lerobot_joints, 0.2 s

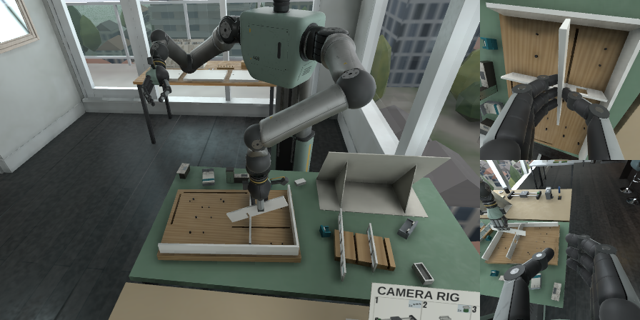R joints 8 54 17 129 -74 -4 168, 521 -249 418, 61 60 -53, 70 -71 0, 19, tips 0 -19 145, 23 18 147, 0 18 147, -23 17 147. L joints 89 42 -115 90 -67 10 1, 498 261 149, -17 -9 -98, 71 68 -19, 0, tips 0 10 144, 23 -8 146, 0 -8 147, -23 -8 146. Torso joints 930. Base. Camera 1057 698 868, -59 -55 -59, -67 74 -3
{"right_j1.pos": 8.3, "right_j2.pos": 54.1, "right_j3.pos": 16.9, "right_j4.pos": 129.3, "right_j5.pos": -73.6, "right_j6.pos": -3.8, "right_j7.pos": 167.6, "right_grip.pos": 15, "right_thumb_x.pos": 0.0, "right_thumb_y.pos": -18.8, "right_thumb_z.pos": 144.8, "right_index_x.pos": 23.0, "right_index_y.pos": 17.8, "right_index_z.pos": 146.9, "right_middle_x.pos": 0.0, "right_middle_y.pos": 17.5, "right_middle_z.pos": 146.6, "right_ring_x.pos": -23.0, "right_ring_y.pos": 17.2, "right_ring_z.pos": 146.5, "left_j1.pos": 89.0, "left_j2.pos": 42.4, "left_j3.pos": -114.5, "left_j4.pos": 90.3, "left_j5.pos": -67.4, "left_j6.pos": 9.8, "left_j7.pos": 1.3, "left_grip.pos": 0, "left_thumb_x.pos": 0.0, "left_thumb_y.pos": 9.6, "left_thumb_z.pos": 144.2, "left_index_x.pos": 23.0, "left_index_y.pos": -7.6, "left_index_z.pos": 146.3, "left_middle_x.pos": 0.0, "left_middle_y.pos": -7.7, "left_middle_z.pos": 146.7, "left_ring_x.pos": -23.0, "left_ring_y.pos": -7.9, "left_ring_z.pos": 146.4, "t1.pos": 929.9, "forward.pos": 0.0, "left.pos": 0.0, "turn_left.pos": 0.0}

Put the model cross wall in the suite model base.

{"right_j1.pos": 8.3, "right_j2.pos": 54.1, "right_j3.pos": 16.8, "right_j4.pos": 129.3, "right_j5.pos": -73.6, "right_j6.pos": -3.8, "right_j7.pos": 167.6, "right_grip.pos": 15, "right_thumb_x.pos": 0.0, "right_thumb_y.pos": -18.8, "right_thumb_z.pos": 144.8, "right_index_x.pos": 23.0, "right_index_y.pos": 18.0, "right_index_z.pos": 146.9, "right_middle_x.pos": 0.0, "right_middle_y.pos": 17.6, "right_middle_z.pos": 146.5, "right_ring_x.pos": -23.0, "right_ring_y.pos": 16.7, "right_ring_z.pos": 146.5, "left_j1.pos": 88.2, "left_j2.pos": 42.0, "left_j3.pos": -114.6, "left_j4.pos": 87.4, "left_j5.pos": -67.0, "left_j6.pos": 12.8, "left_j7.pos": -1.7, "left_grip.pos": 0, "left_thumb_x.pos": 0.0, "left_thumb_y.pos": -16.5, "left_thumb_z.pos": 129.1, "left_index_x.pos": 23.0, "left_index_y.pos": 7.7, "left_index_z.pos": 138.8, "left_middle_x.pos": 0.0, "left_middle_y.pos": 9.3, "left_middle_z.pos": 138.7, "left_ring_x.pos": -23.0, "left_ring_y.pos": 8.0, "left_ring_z.pos": 139.3, "t1.pos": 929.8, "forward.pos": 0.0, "left.pos": -0.1, "turn_left.pos": 0.0}
